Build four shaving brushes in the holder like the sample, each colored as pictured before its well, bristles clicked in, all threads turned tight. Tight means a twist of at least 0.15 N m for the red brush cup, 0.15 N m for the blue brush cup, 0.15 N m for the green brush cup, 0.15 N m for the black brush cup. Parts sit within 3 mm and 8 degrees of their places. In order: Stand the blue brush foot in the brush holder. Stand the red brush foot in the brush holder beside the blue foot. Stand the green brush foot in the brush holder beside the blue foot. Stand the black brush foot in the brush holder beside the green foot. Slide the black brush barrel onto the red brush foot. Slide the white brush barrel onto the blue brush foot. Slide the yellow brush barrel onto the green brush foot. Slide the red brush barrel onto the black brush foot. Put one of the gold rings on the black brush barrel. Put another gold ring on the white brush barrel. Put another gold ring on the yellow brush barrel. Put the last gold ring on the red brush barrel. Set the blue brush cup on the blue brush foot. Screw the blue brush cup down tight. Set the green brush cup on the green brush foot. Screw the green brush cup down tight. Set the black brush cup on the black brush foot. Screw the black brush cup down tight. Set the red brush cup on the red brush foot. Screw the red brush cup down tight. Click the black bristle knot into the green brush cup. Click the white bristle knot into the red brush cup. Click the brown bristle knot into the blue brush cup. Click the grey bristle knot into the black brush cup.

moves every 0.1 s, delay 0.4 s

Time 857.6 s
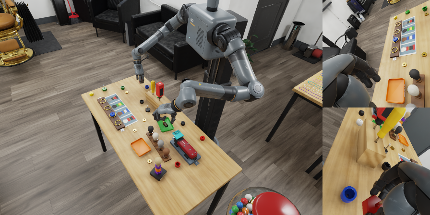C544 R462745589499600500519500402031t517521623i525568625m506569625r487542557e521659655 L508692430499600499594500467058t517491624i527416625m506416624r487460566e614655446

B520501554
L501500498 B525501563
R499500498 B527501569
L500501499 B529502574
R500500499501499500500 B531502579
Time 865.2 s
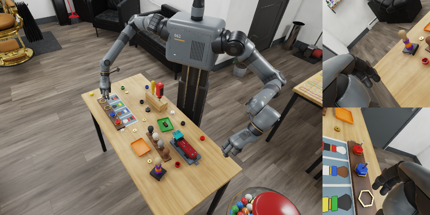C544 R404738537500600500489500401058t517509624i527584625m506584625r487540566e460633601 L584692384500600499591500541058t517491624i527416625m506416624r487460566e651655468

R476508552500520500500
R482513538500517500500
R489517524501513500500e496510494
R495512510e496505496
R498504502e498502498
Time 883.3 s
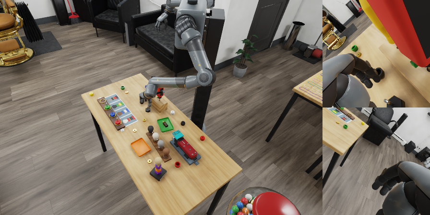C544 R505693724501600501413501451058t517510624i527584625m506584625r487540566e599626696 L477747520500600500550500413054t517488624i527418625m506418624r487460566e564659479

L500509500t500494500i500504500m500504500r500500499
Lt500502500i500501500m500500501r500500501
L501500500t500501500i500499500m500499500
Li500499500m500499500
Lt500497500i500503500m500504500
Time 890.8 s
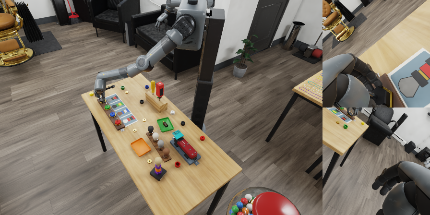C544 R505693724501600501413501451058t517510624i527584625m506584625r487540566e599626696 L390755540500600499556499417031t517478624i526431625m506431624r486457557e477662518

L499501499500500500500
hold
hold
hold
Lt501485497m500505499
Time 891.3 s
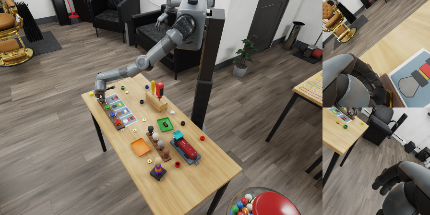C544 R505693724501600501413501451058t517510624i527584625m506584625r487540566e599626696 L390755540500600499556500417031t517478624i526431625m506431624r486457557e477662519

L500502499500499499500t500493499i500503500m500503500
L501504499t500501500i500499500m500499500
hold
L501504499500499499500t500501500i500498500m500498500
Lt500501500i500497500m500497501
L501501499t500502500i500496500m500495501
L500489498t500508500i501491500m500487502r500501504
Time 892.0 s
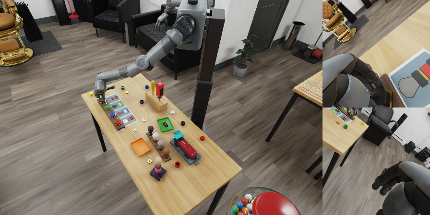C544 R505693724501600501413501451058t517510624i527584625m506584625r487540566e599626696 L390755540500600500557500418032t517479624i526430625m506430624r486457557e477662519

L500473498500501500500t500510500i501489500m500481502r500502506
L504460492500501500500t500508500m500489501r500502507
L508453484t500503500m500497500r500501505
L512454473500498500500r500501504
L515458465
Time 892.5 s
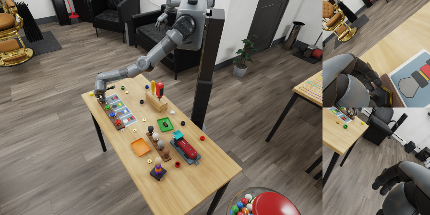C544 R505693724501600501413501451058t517510624i527584625m506584625r487540566e599626696 L390754540500600500557500418042t517483624i526425625m506425624r486457558e479663516

L517461460500498499500
L516462460501498499500
L516462459501498499500
L516462459
L517461459500498500500
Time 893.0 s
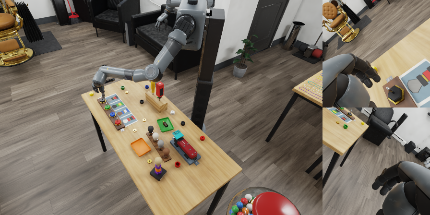C544 R505693724501600501413501451058t517510624i527584625m506584625r487540566e599626696 L395731529500600499558500419058t517491624i527416625m506415625r487460566e492664494

L517462459500498500500
L516463460500498499500
L515465462
L512472470500499499500
L508480478
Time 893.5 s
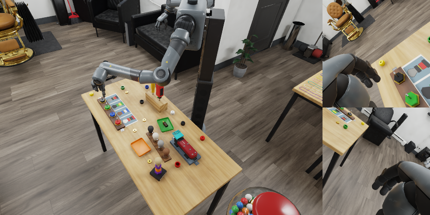C544 R505693724501600501413501451058t517510624i527584625m506584625r487540566e599626696 L404710508500600500561500421058t517491624i527416625m506415625r487460566e504657477

L504489488500499500500
hold
hold
hold
B502500505
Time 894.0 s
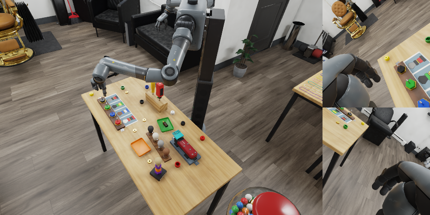C544 R505693724501600501413501451058t517510624i527584625m506584625r487540566e599626696 L411694491500600500563500422058t517491624i527416625m506415625r487460566e513648468

B507500518
R499500500 L500500499 B514500538
R496500500 B520501559
L497503498 B523502573
R496500498 B523502576
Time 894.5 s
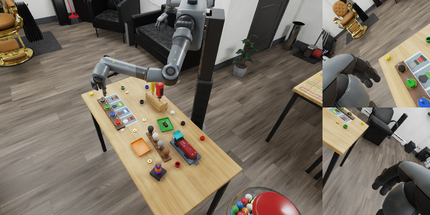C544 R504693724501600501413501451058t517510624i527584625m506584625r487540566e599626696 L411693490500600500563500423058t517491624i527416625m506415625r487460566e513648468

L501501498 B521502567
B517502552
L503498501 B510501532
L501498502 B503501515
R503500502 L500498503 B496501510
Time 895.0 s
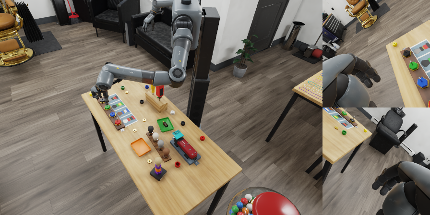C544 R475693716501600501421501439058t517510624i527584625m506584625r487540566e569626702 L417693470500600500574500433058t517490624i527416625m506415625r487460566e523648463

R503500502 B491501518
B487501531
R501499499 L502500498 B483501543
R500499498 B479500552
L502500499 B475500561
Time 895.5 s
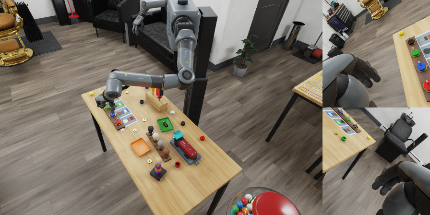C544 R452693703501600501430502429058t517510624i527584625m506584625r487540566e551625704 L429693452500600500583500444058t517490624i527416625m506415625r487460566e533648460

R501499500 L503499500 B473500567
B471499572
R501500500 B470499577
B469499579
B469499578
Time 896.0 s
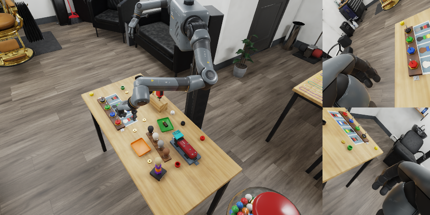C544 R442693687501600501443501418058t517510624i527584625m506584625r487540566e540626704 L463693435500600500591500459058t517490624i527416625m506415625r487460566e564648461

L500500500 B469499578
B471499574
B474499568
R499500501 B477499560
L498500500 B480500551
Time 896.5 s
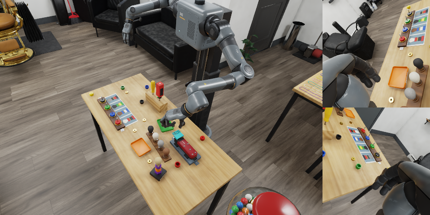C544 R433693657500600501469501405058t517510624i527584625m506584625r487540566e522626701 L524693422500600500599500486058t517490624i527416625m506415625r487460566e613648475

R498501500 L497500500 B483500541
R499501501 B488500531
L498500500 B493500520
B498500509
R499501500 L497501498 B506500508
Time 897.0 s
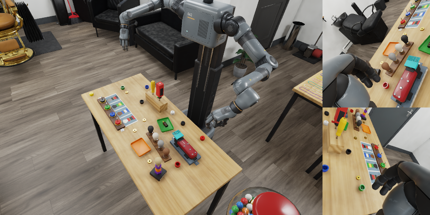C544 R432693630500600501492501400058t517510624i527584625m506584625r487540566e507626694 L577693424500600500599500510058t517490624i527416625m506415625r487460566e651648497

B517501519
L499501498 B529501535
R497500494 B540502549
B549503558
R499500495 L500503496 B556504567
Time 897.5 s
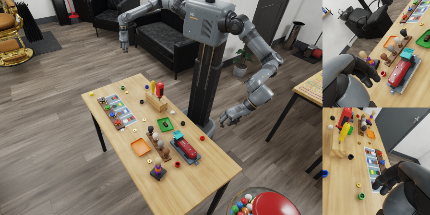C544 R433693623500600501499501400058t517510624i527584625m506584625r487540566e503626690 L591693426500600500599500517058t517490624i527416625m506415625r487460566e660648504

L501502498 B559504570
B560504571
B557504568
B554503564
B548503556
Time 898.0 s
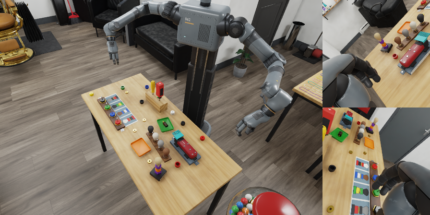C544 R418693573500600501519501402058t517510624i527584625m506584625r487540566e474626654 L612693412500600500593500536058t517490624i527416625m506415625r487460566e664648501

B539502546
B527501532
L500498503 B514501516
R500499507 L499497504
hold
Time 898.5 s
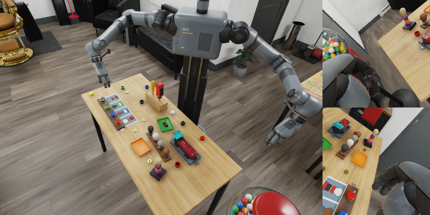C544 R414693506500600501543501410058t517510624i527584625m506584625r487540566e447626599 L642693399500600500581500558058t517490624i527416625m506415625r487460566e670648499

hold
hold
L500502497
hold
hold
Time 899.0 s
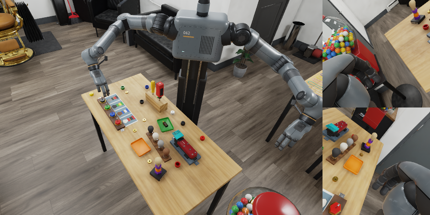C544 R415693490499600502548502412058t517510624i527584625m506584625r487540566e443626585 L649693396500600500578500563058t517490624i527416625m506415625r487460566e671648498

hold
hold
hold
R512505499500495500500t500501500
R526511498500489500500t500505500i500498500m500497500
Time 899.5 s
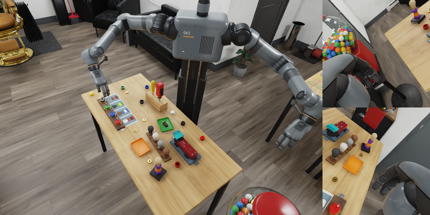C544 R415693490499600501549501413058t517510624i527584625m506584625r487540566e443626585 L650693397500600500577500563058t517490624i527416625m506415625r487460566e671648499

R540517498500483500500t500502500
R548520499500479500500t500504500e497500496
R552522499500477500500t501509499i500495499m500495499r500500498e495500493
R553523499500477499500t500500499i500499500m500499500r500500501e494503490
R553523498500477499500t500497500r500500501e492504486
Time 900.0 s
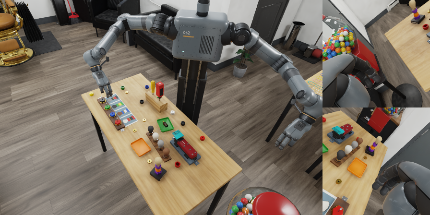C544 R421695490499600501555501417056t517511624i527584625m506584625r487540566e443627585 L650693397500600500577500563058t517490624i527416625m506415625r487460566e672648499

R554523498500477499500r500500501e490504482
R553522498499477499500m500501500e489505479
R553522499499478499500e490510475
R552522499500478500500e492517473
R554522499500477500500e496526472
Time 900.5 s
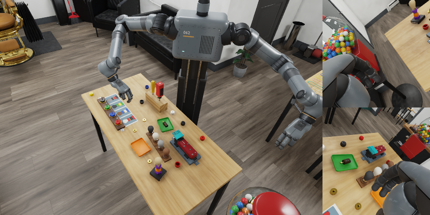C544 R448708489499600501585501447049t517515623i527581625m506580625r487540567e441628580 L650693397500600500577500563058t517490624i527416625m506415625r487460566e672648499

R554522499500477499500e501534472
R554523499500477499500e506540472
R554523498500477499500
R553523498500477499500
R553522499500477499500
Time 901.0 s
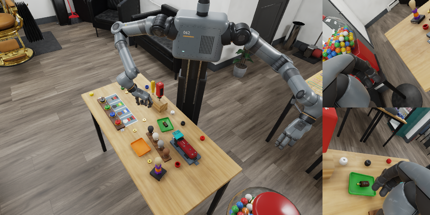C544 R477720488499600500599501487052t517512624i527581625m506581625r487540567e436635566 L650693397500600500577500563058t517490624i527416625m506415625r487460566e672648499

R554522499500477499500
R553522499499478499500
R553523498499478500500
R551523498500478500500
R547523499500478499500
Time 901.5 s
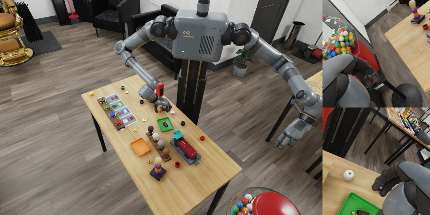C544 R506733487500600500595500531052t517512624i527581625m506581625r487540567e443658549 L650693397500600500577500563058t517490624i527416625m506415625r487460566e672648499

R535523499500483499500
R522519499500488500500
R510511500
R502503500499498499500
hold
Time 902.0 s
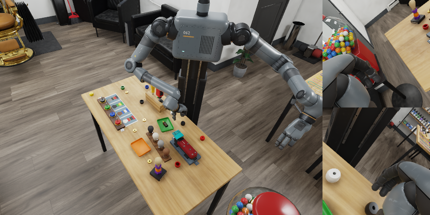C544 R532744486500600500576500564052t517512624i527581625m506581625r487540567e460674527 L650693397500600500577500563058t517490624i527416625m506415625r487460566e672648499

R499500501500500500500
R500501500t500503500i500497500m500497500
R500504499t500505500i500495500m500495500
R501508499t500502500i500499500m500499500
R501514499t500506499i500498499m500498499r500500499
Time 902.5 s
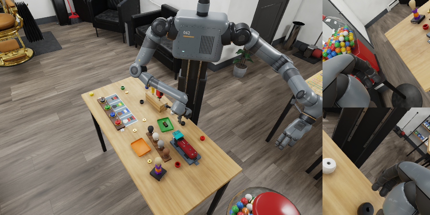C544 R541751486500600500565500576052t517512624i527581625m506581625r487540567e466676522 L650693397500600500577500563058t517490624i527416625m506415625r487460566e672648499

R500517500t500501500i500498500m500499500r500499500
R500515500t500503500i500497500m500497500r500500499
R500511500t500508499i500494499m500494499r500500498
Rt500500501i500499500m500499500r500500501
R500501500t500498500i500501500m500501500r500500501
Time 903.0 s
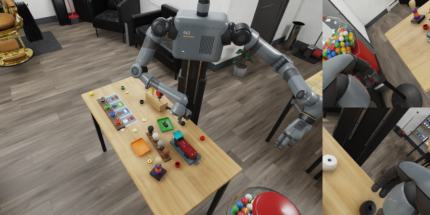C544 R541753485500600500565500576046t517515624i526578625m506578625r487540567e467677521 L650693397500600500577500563058t517490624i527416625m506415625r487460566e672648499

hold
Rt500498500
Rt500503500i500498500m500498500
R501500501500499500500t500505500i500496500m500496500
Rt500505500i500496500m500496500
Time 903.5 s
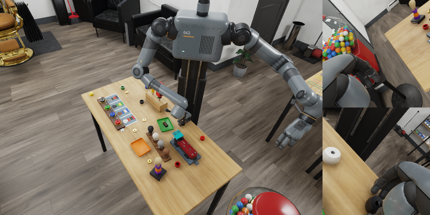C544 R541759485500600500565500576039t517519624i526574624m506575624r487540566e469678521 L650693397500600500577500563058t517490624i527416625m506415625r487460566e672648499

Rt500504500i500496500m500496500
Rt500504500i500496500m500496500
Rt500504500i500496500m500496500
R500500500500501499500t500504500i500496500m500496500
Rt500504500i500496500m500496500
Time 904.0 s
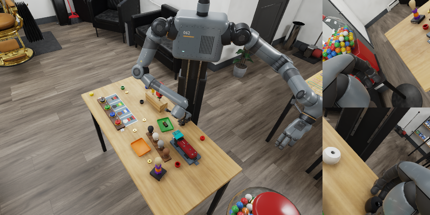C544 R541759486500600500565500576033t517522624i526572624m506572624r487540567e469678521 L650693397500600500577500563058t517490624i527416625m506415625r487460566e672648499

Rt500499500i500496500m500501500
Rt500504499i500499500m500499500
R500500500t501510497i500497499m500496498r500500498
Rt501515496i500496498m500493498r500500497
R500498500500501500500t501511498i500496499m500495499
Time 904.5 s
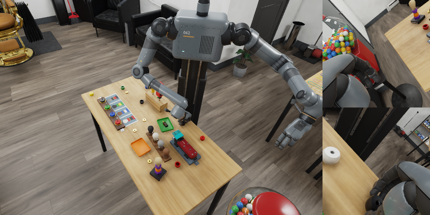C544 R541759486501600500565499576025t517525624i525567625m506567625r487540567e469678521 L650693397500600500577500563058t517490624i527416625m506415625r487460566e672648499

R499486500500505500500i500495499m500494498r500500497
R496473500500510500500t501510498r500500497
R484463501500517501500i500494499e476491526
R471460501500524500500t501512497m500493498r500500497e469486537
R458467501500528500500t501514496i499493498e465480544
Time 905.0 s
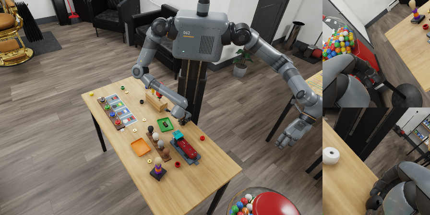C544 R541758485501600500566499575023t517527623i525567624m506568625r487540564e469678521 L650693397500600500577500563058t517490624i527416625m506415625r487460566e672648499

R449476500501528500500t501515496m500492497r500501497e467475545
R444485500501528500500
R442492500500529500500r500501498
R441497500500529501500r500501499
R441499500501529501500
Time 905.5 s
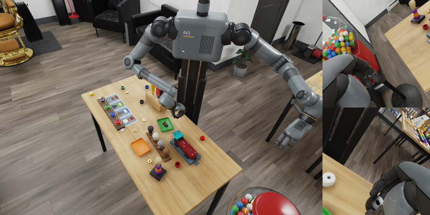C544 R527740486500600499590500543022t517528623i525566625m506567625r487540559e455671537 L650693397500600500577500563058t517490624i527416625m506415625r487460566e672648499

R441499500500528500500
R441499500500528500500r500501499e496475531
R442499500500528501500
R442500500500529501500
R442500500500528500500
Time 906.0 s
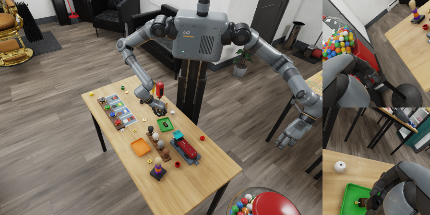C544 R496737486500600500600500491022t517528623i525566624m506567624r487542557e443655559 L650693397500600500577500563058t517490624i527416625m506415625r487460566e672648499

R441499500500528500500
R442499500500528501500
R442499500501528501500
R443500500501528500500
R447503500500526501500
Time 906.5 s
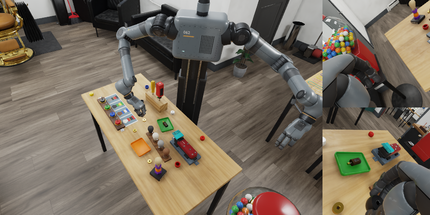C544 R464736486501600500581499441022t517528623i525566624m506567624r486543556e442644573 L650693397500600500577500563058t517490624i527416625m506415625r487460566e671648499

R459508500500521501500
R474511500500515501500
R488507500500508501500
R497502500
R500500500500501500500
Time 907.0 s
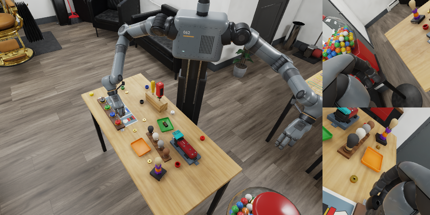C544 R436736486501600500546500411022t517528623i525566624m506567624r486543556e444642578 L650693397500600500577500563058t517490624i527416625m506415625r487460566e671648499

R501500500
hold
hold
R500502499500499501500
R500504498
